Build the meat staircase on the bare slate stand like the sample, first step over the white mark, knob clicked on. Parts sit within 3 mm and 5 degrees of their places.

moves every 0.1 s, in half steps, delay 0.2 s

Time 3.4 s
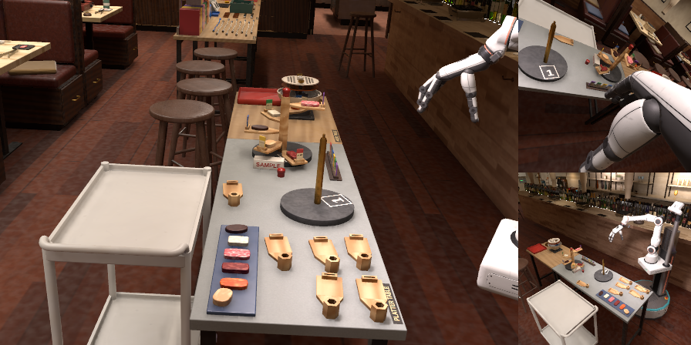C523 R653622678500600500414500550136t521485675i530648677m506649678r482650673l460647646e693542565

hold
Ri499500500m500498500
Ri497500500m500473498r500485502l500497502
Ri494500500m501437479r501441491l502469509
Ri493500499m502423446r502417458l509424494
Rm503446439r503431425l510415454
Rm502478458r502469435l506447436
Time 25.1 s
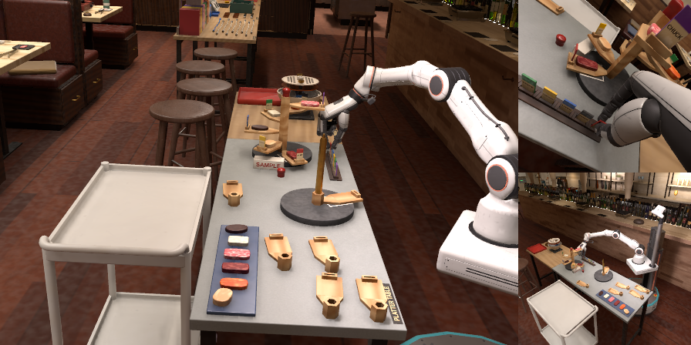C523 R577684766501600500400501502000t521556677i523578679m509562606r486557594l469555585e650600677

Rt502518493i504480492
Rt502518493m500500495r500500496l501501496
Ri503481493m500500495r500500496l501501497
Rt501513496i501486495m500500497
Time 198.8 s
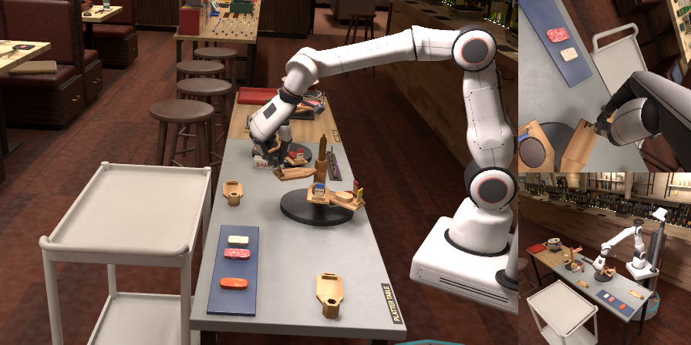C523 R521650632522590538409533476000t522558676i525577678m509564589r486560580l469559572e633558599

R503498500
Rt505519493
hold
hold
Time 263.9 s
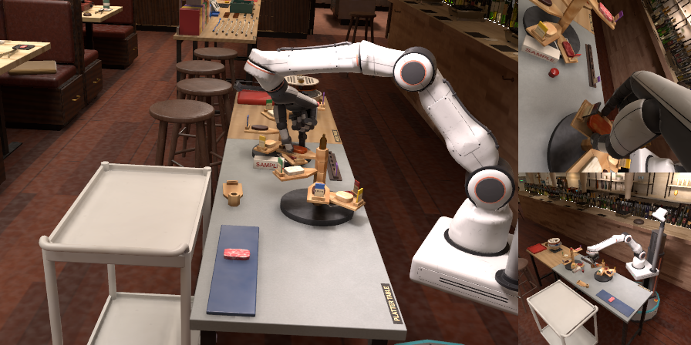C523 R535648664520597484560501580025t521534677i521599678m509563592r486560582l469559574e604576612

R507462497508498510500m500500509r500499506l500499503
R509474494512496518500m499499507r499500505l501497504
R509484491516496523500l501498504
R507492490517496524500m500500503r500500503
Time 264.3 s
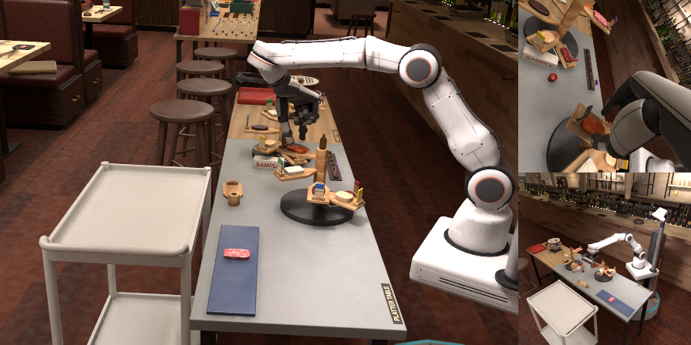C523 R536642664516598488559500580024t521535677i522598678m509562600r486559587l469556578e607573610

R506500492513498519500m500501502r500500503l500500502
R506504495509500511500l500501502
R504504498r500499502
Rm500500501l501501502
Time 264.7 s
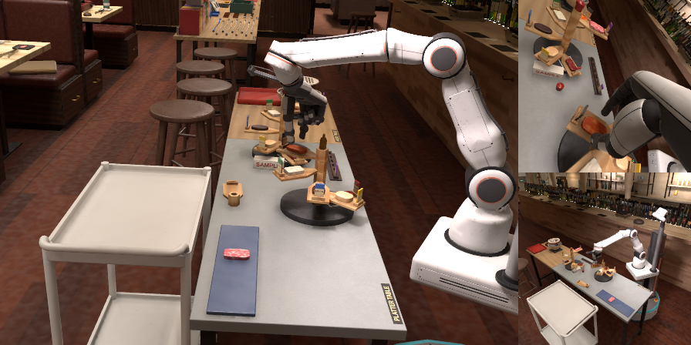C523 R536642663501600499557501582023t521535677i522598678m509562604r486559591l470554582e618565605

Rr500499501
Rr500499501l500500501
R503502500
R502516501500498500500
R502530501500496500500
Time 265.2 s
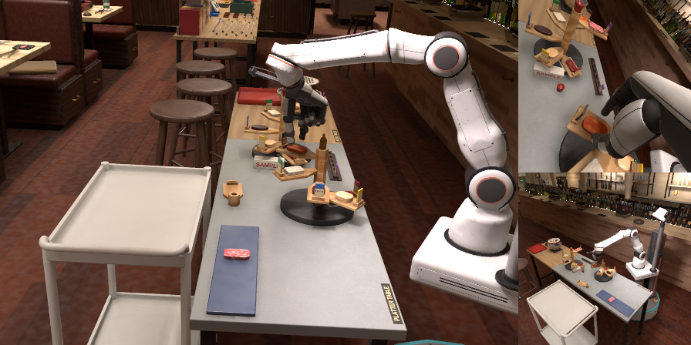C523 R536642663500600500558500582023t521535677i522598678m509562605r486558594l470555584e620564604

R502528501
R503518500
R503508500
hold
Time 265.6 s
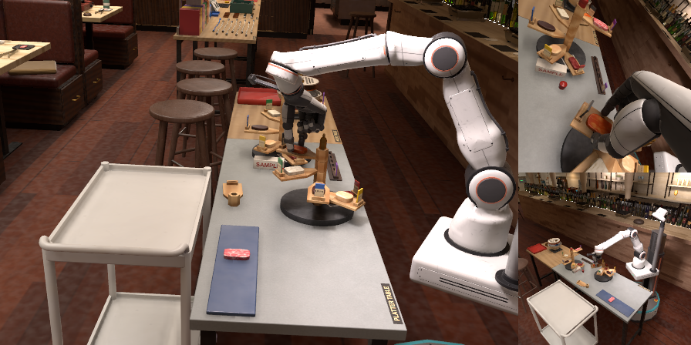C523 R536648663500600500556500583023t521535677i522598678m509562605r486557594l469555585e619565604

hold
R503496500t500504500i500495500
Rt500505500
R502496501t500505500i500494500
Rt500504500i500494500
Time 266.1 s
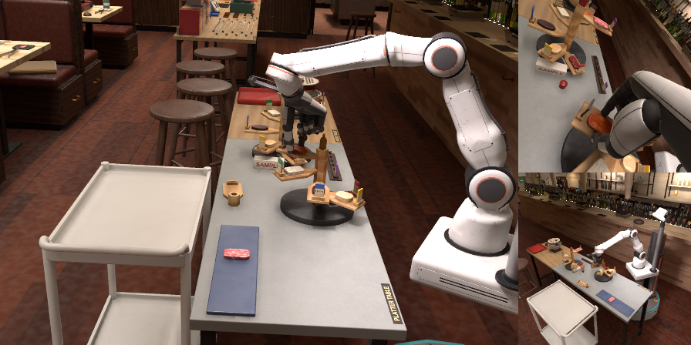C523 R536648663500600500556500583022t522536677i522598678m509562605r486557594l469555585e619565604

Rt500502499i500497499
Rt500506498i500494498m500500496r500500496l501501497
Rl501501496
Rt500507499i500494499m500500495r500500496
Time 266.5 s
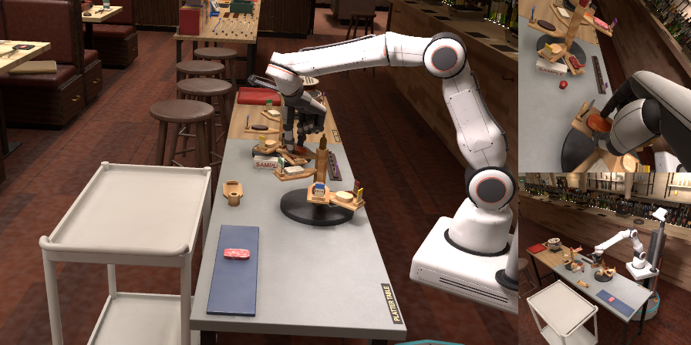C523 R536648663500600500556500583017t522539677i522593679m509562605r486557594l469555585e619565605

Rm500500495r500500496l501501496
Rr500500496
Rm500500496r500501496l501501497
Rm500500496r500501496l500501497
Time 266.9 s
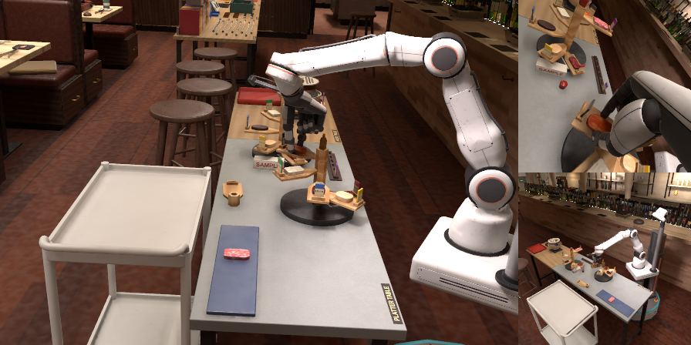C523 R536648663500600500556500583016t521540677i521592678m509562600r486557589l470556580e619565605

Rt501505499i501496499
Rt500502500i500499500m500500501r500500501l500500501
R502500501t500499500i500501500m500500503
Rt500499500i500501500r500499502
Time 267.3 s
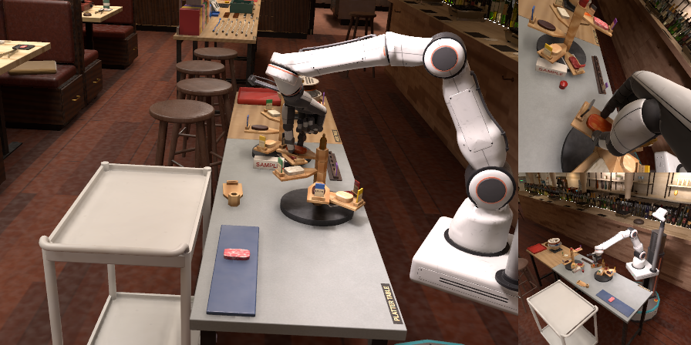C523 R536648663500600500556500583016t521540677i521592678m509562594r486558584l470558576e619565605

Rt500498500i500501500
Rt500497500i500502500
Rt500495500i500505500m500500502r500500501l501499501
Ri500504500m500500503r500500503l500500502
Rt500505500i500495500m499500508r500500507l500498507
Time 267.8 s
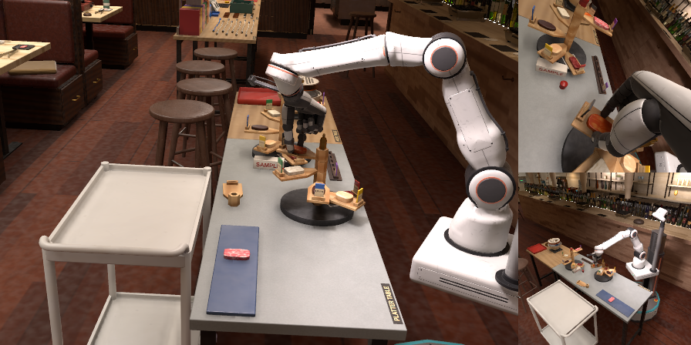C523 R536648663500600500556500583019t521538677i521595678m509562597r486557586l470557578e619565605

Ri500494500
R504498498t500507500i500493500
Rt500501499i500497499
Rt500504499i500493498m500500499r500500499l501501499
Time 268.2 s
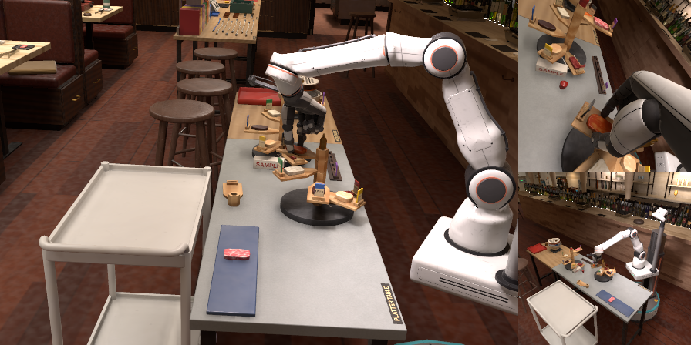C523 R536648663500600500556500583017t521539677i522594679m509562605r486557593l469555584e619565605

Rt501507498i501492498m500499495r500500496l501501496
hold
Rm500500495r500500496l501501496
Rm500500495r500500496l501501496
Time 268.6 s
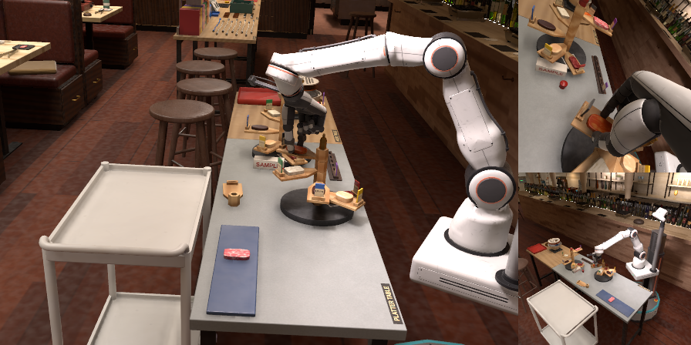C523 R536648663500600500556500583016t521539677i522592678m509562602r486557591l470556582e619565604

Rr499500496
Rm500500496r499501496l500500497
Rm500500496r500501496l500501497
hold
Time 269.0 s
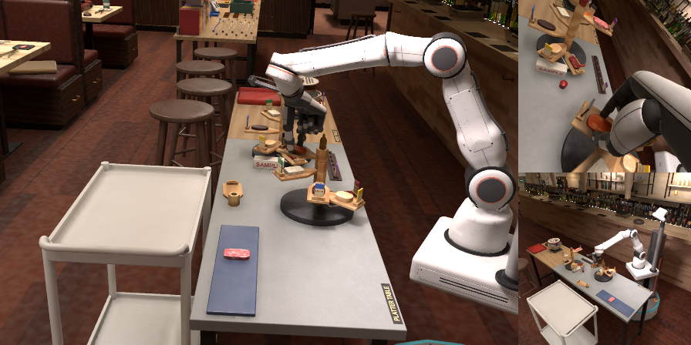C523 R536648663500600500556500583015t521540676i522592678m509562597r486557586l470557578e619565605

R503496500m500501497r500502498l500501498
R504484501
R504472501
R504476501500504500500
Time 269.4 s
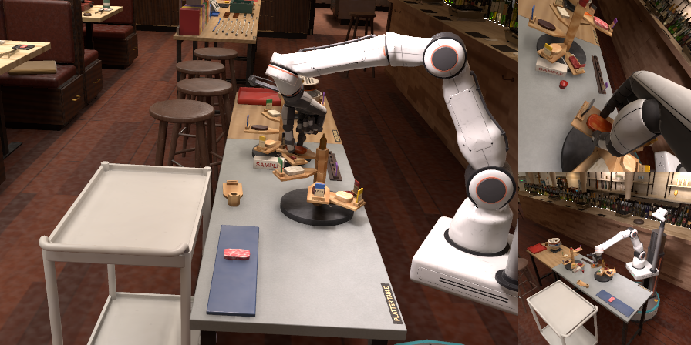C523 R536648663500600500556500583016t521540676i522592678m509562592r486559582l470558575e619564604

R505488503500506500500
R502498504
R501500506500502500500
R500502503500502500500
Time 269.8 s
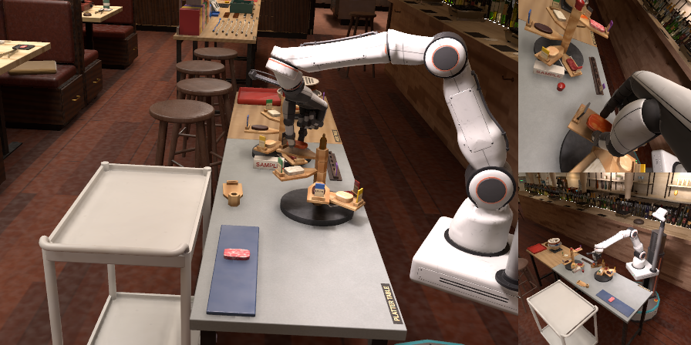C523 R536644663500600500558500581016t521540676i522592678m509563592r486559582l469558574e619565605

hold
hold
hold
R503504502498502499500
